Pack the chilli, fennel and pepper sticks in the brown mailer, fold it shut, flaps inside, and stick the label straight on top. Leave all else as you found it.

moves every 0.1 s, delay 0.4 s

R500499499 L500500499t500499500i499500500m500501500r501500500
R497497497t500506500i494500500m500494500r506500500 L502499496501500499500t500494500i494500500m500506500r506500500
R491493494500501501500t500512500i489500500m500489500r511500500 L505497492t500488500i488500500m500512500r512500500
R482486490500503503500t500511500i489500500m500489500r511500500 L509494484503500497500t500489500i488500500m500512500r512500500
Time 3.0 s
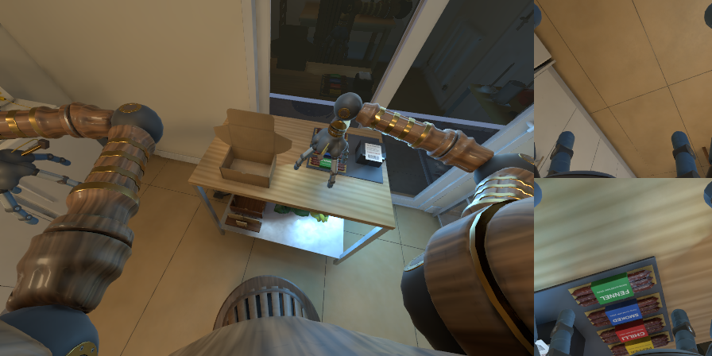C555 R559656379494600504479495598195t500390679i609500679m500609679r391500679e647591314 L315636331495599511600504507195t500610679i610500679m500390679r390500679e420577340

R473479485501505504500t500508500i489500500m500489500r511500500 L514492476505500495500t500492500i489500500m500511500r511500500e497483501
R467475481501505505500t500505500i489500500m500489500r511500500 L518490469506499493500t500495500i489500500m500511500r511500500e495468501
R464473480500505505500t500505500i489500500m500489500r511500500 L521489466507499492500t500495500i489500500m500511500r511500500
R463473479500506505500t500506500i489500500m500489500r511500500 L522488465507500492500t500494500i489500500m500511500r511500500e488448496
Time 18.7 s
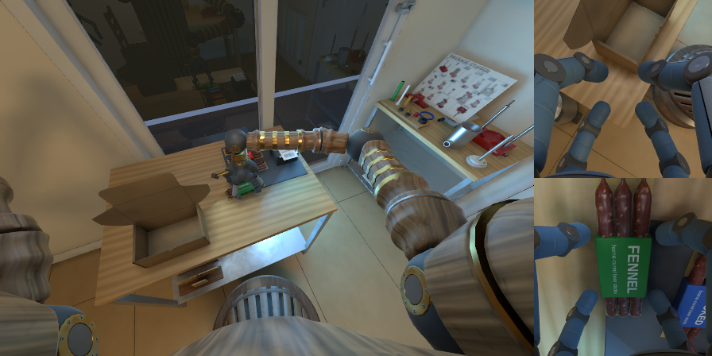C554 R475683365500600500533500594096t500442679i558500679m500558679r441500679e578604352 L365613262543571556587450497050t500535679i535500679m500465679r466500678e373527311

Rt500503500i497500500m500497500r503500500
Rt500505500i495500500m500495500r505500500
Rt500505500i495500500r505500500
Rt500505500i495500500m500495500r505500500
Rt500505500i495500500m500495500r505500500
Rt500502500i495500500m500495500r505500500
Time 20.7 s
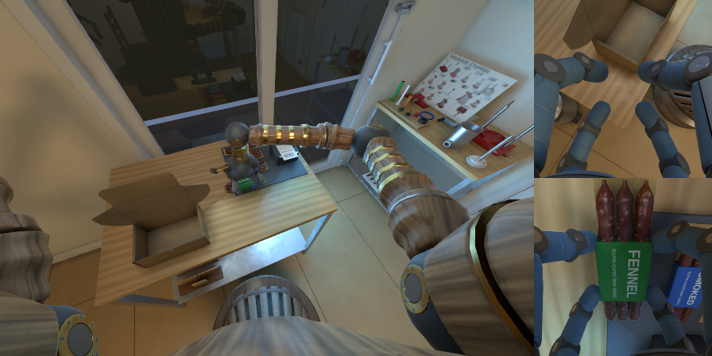C555 R475672365496600504535497594077t500452678i549502678m502548678r452498678e581601352 L365613262543571556586450497050t500535679i535500679m500465679r466500678e373527311

R511480470514499510500i488493496e525502490
R505487464511499508500
R499493459508499505500
R491498455505499503500e478512503
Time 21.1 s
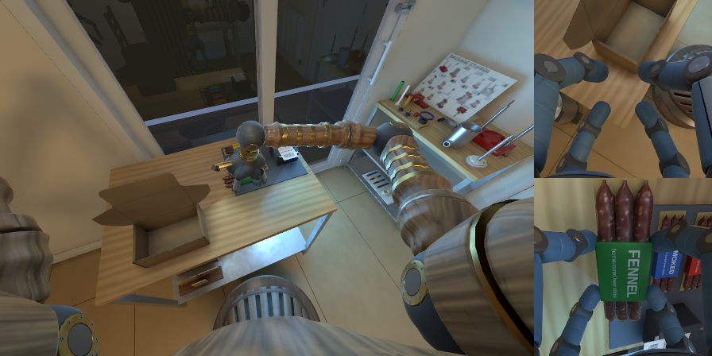C554 R478655359480595523539486591077t500452678i549502678m502548678r452498678e594597350 L365613262543571556586450497050t500535679i535500679m500465679r466500678e373527311

R484500453i488492496m495490497r510506497e464509509
R477501456500500499500e452510512
R470501462e441511510
R462501470498501497500e435508509
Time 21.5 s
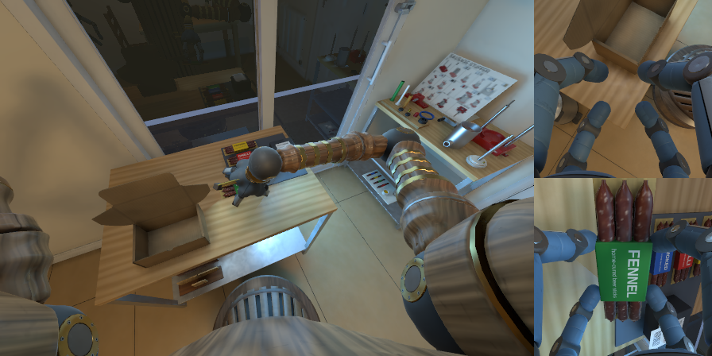C554 R478650343470588538540476588077t500452678i549501678m502548678r452498678e599600348 L364613263543571556587450497050t500535679i535500679m500465679r466500678e373527312

R457501476496501496500e433505505
R454501478496501496500e435503501
R453501479496501496500i488492496m494490497r510507497e437502497
R453501480496501496500e439500493
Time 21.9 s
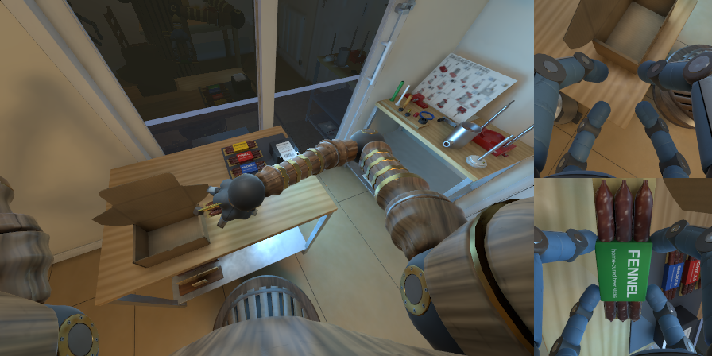C554 R467650325471588538540475588077t500451678i549501678m502548678r452499678e579605352 L365613263543571556587450497050t500535679i535500679m500465679r466500678e373527312

R453502481496501497500e444499490
R452503484495500496500e448498488
R452505487493500495500e450497486
R453506490493501494500e453497484
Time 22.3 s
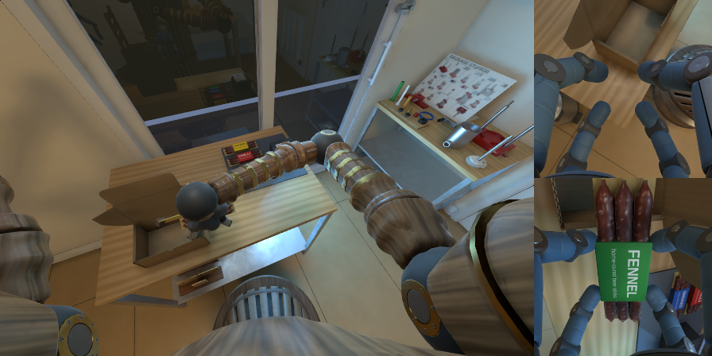C554 R446652316478592533540478589077t500451678i549501678m502548678r452499678e549606352 L365613263543571556587450497050t500535679i535500679m500465679r466500678e373527312

R456506492493501495500e457496483
R467504494495500497500m493490497r510508497
R479502496497500498500
R491500498
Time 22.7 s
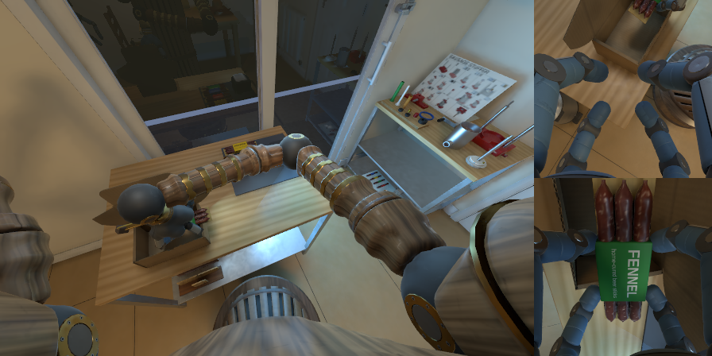C554 R425654309487596524539482590077t500451678i549501678m502548678r452499678e524605346 L365613263543571556587450497050t500535679i535500679m500465679r466500678e374527312

R499499500
hold
R502499500500500501500
Rm492490497r510508497
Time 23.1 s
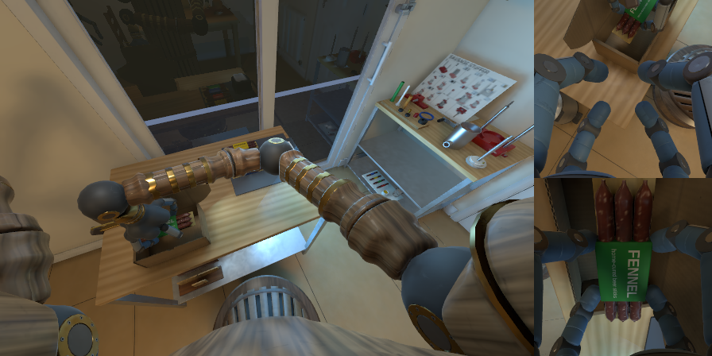C554 R412656306494598518539486591077t500452678i549501678m502548678r452499678e509604340 L365613263543571556587450497050t500535679i535500679m500465679r466500678e374527312

hold
R500503499
R500511501499500500500
R499520502e502508498
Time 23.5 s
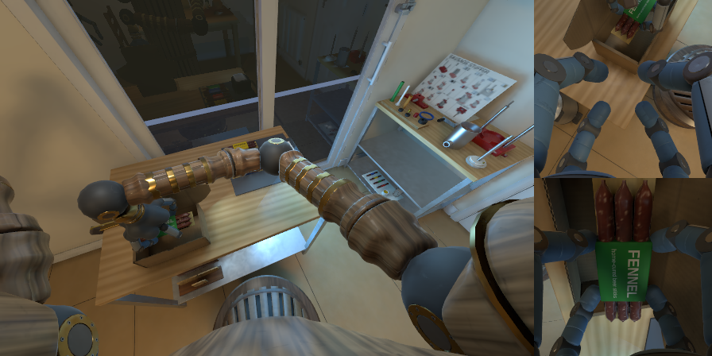C554 R412656306493598518539486591077t500452678i549501678m502548678r452499678e509604340 L365613263543571556587450497050t500535679i535500679m500465679r466500678e374527312

R498528503498500499500e502510497
R498531503498499499500e502513495
R498529502498499500500e502513495
R499526502499500500500
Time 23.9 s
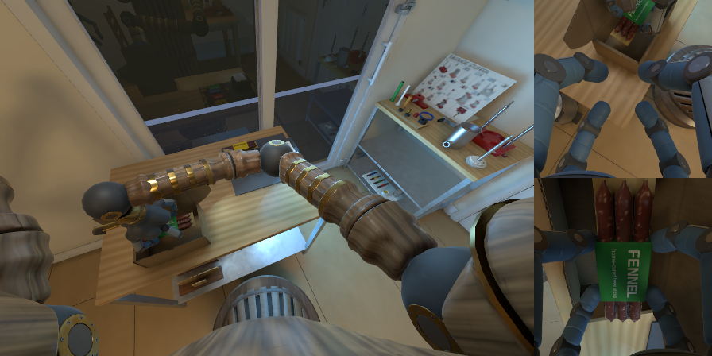C554 R411660307493598517539487591077t500452678i549501678m501548678r452499678e509605340 L365613263543571556587450497050t500535679i535500679m500465679r466500678e374527312

R501523501
R501519500
R501517500499500501500
R501513499
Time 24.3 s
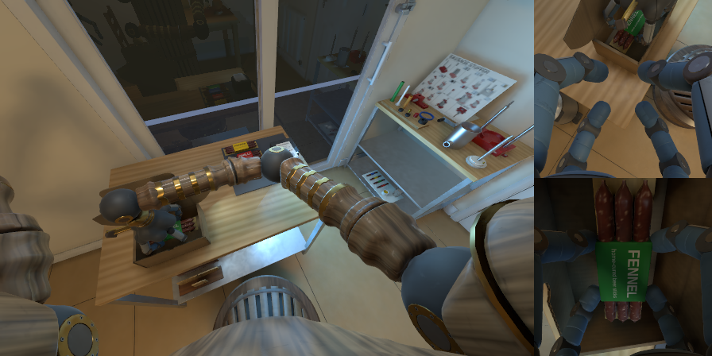C554 R410673308494599514538489592077t500452678i549501678m501548678r452499678e510610338 L365613263543571556587450497050t500535679i535500679m500465679r466500678e374527312

R501508499500500500500
R501504499e498499499
R501501499e498497500
hold
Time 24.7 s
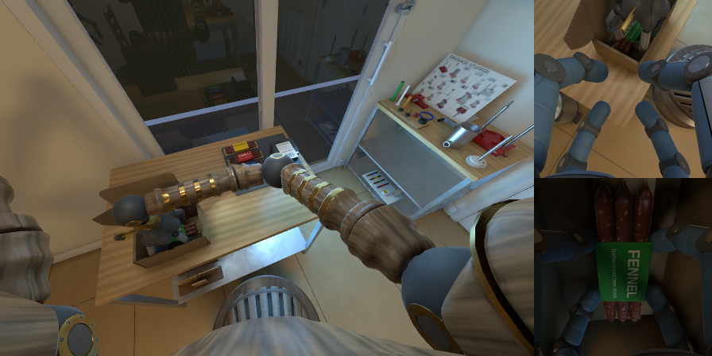C554 R410682309494599513539491592077t500452678i549501678m501548678r452499678e512615336 L365613263543571556587450497050t500535679i535500679m500465679r466500678e374527312

hold
R500500499t500506498i491496498m496492498r508504498
Rt500502499i497498499m498497499r503502499
Rt500499500i501500500m500501500r499500500
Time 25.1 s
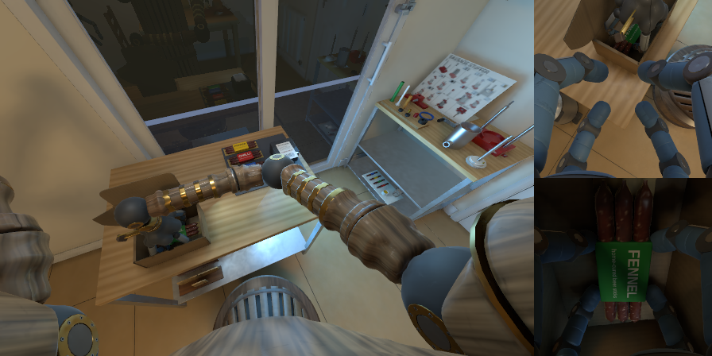C554 R410684309495599513539490592077t500452678i549501678m502548678r452499678e512616336 L365613263543571556587450497050t500535679i535500679m500465679r466500678e374527312

R501498499t500498500i501499500
R502494499t500497500i501499500m499501500r498501500
R502489499t500497500i502499500m499502500r497501500
R502479498i502499500
R502470497501500500500e496486505
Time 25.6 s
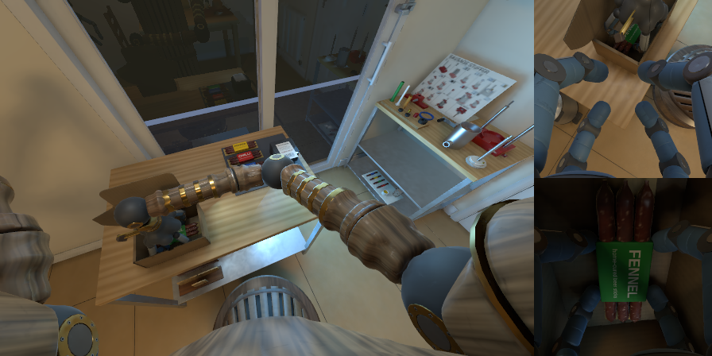C554 R410684309495599513539490592079t500451678i551503678m503550678r451498678e511616335 L365613263543571556587450497050t500535679i535500679m500465679r466500678e374527312

R503461496502500501500e495481507
R506455496503500501500m499501500r499500500e496480508
R513457497504500502500t500499500i500499500e503483510
R521464499505500503500i501499500m499502500r499501500e512487512
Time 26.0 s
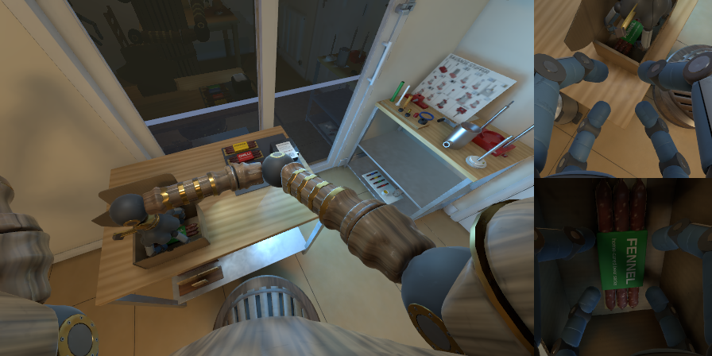C554 R410678308494599513539490592084t500448678i552501679m502552678r448499678e512615336 L365613263543571556587450497050t500535679i535500679m500465679r466500678e374527312

R534475503506499505500t500499501r499501501e526494515
R544485506507499506500m499501501e538501516
R550491509507499506500e545504515
R551494511507499505500e548503514
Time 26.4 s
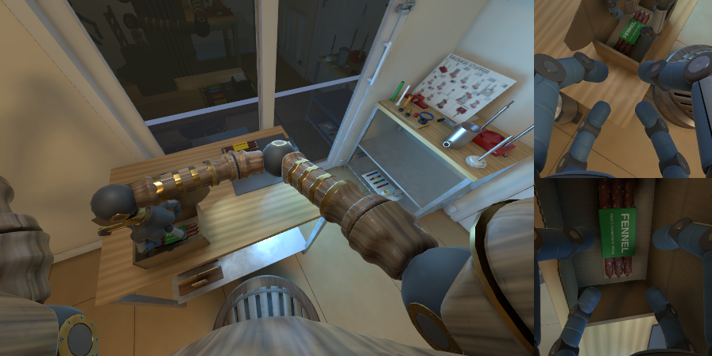C554 R414659307491598518539487591086t500447678i553501679m501552678r447499678e512606340 L365613263543571556586450497050t500535679i535500679m500465679r466500678e374527312

R551496514506499505500e552502512
R550498517505499504500e556502510
R549499518504500503500e559501508
R549499519504500503500e561499504
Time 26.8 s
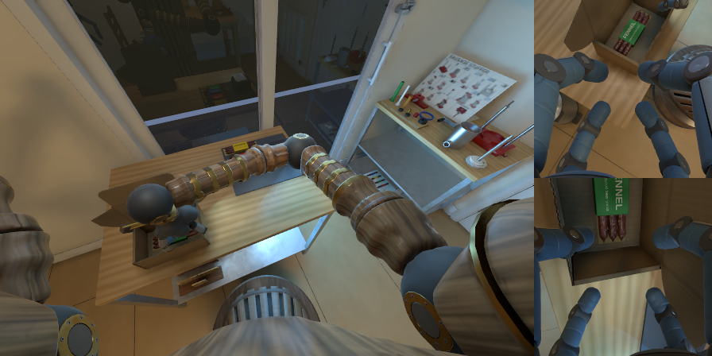C554 R432653311481594528539481590088t500446679i554500679m500554679r446500679e527606347 L365613263543571556586450497050t500535679i535500679m500465679r466500678e374527312

R549499520504499503500e565498500
R548499521503499503500e567496496
R542499525502499502500e564493493
R535498531501500501500e559491490
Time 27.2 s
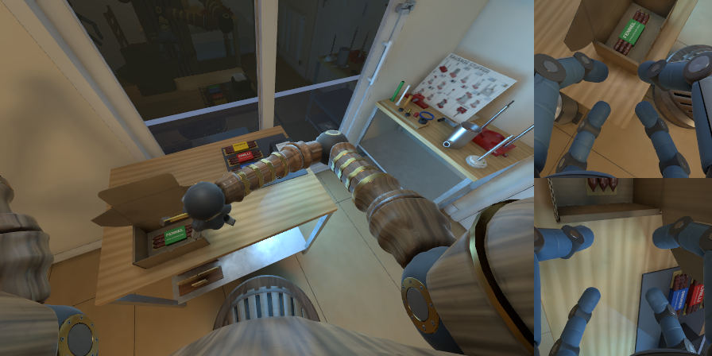C554 R453652319474590535539477589088t500446679i554500679m500554679r446500679e553607352 L365613263543571556586450497050t500535679i535500679m500465679r466500678e374527312

R527498538e552489490
R520499544499500499500e542487491
R513500547e530488493
R507500548499501499500e518490496
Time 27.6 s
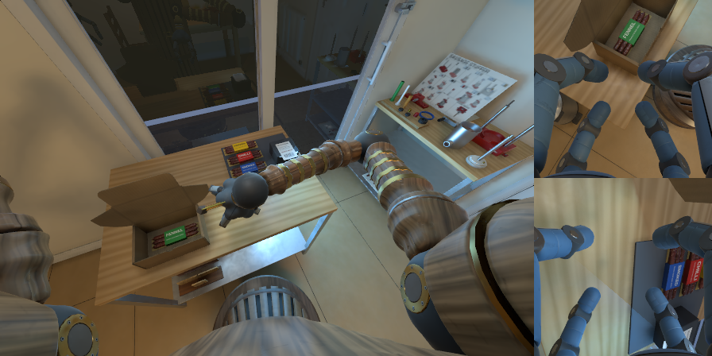C554 R472651330469587538539475589088t500446679i554500679m500554679r446500679e582605351 L365613263543571556586450497050t500535679i535500679m500465679r466500678e373527312

R498502548499501499500e504492501
R490504547500501499500e492495505
R485505546501501499500e485495508
R484505547501501498500e481495509
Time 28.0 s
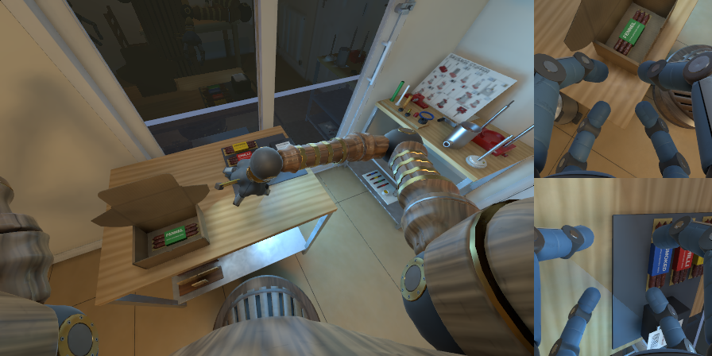C554 R479651350470588537539476589088t500446679i554500679m500554679r446500679e601600347 L365613263543571556586450497050t500535679i535500679m500465679r466500678e373527312

R485506547e478494509
R485507547500501499500e480496508
R487508547499501498500e476497508
R489510547497501497500e472495509
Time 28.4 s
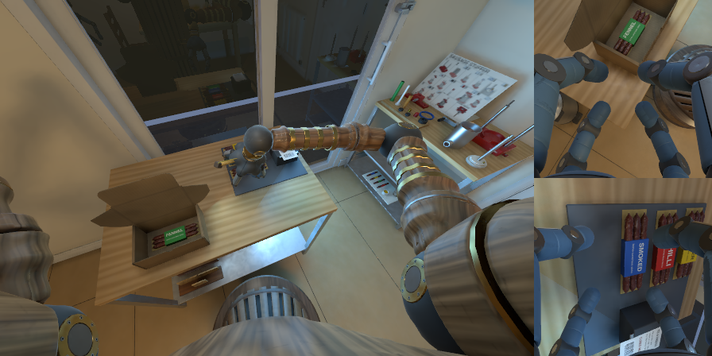C554 R475653372473589537539476589088t500446679i554500679m500554679r446500679e599596349 L365613262543571556587450497050t500535679i535500679m500465679r466500678e373527311

R490512547495501496500e469495509
R491513547494500496500e465498508
R491513547494500496500e462497507
R492513547494501495500e456496506
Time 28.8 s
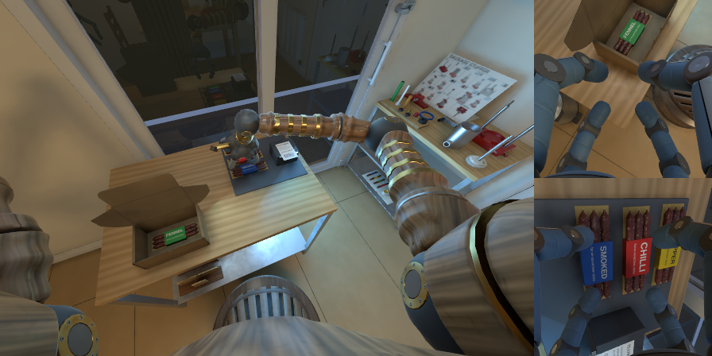C554 R468657393477591535540476589088t500446679i554500679m500554679r446500679e589594352 L365613262543571556587450497050t500535679i535500679m500465679r466500678e373527311

R494512542494501495500e453496505
R495511536493501495500e450495503
R499509528492502494500
R502507520491502493500
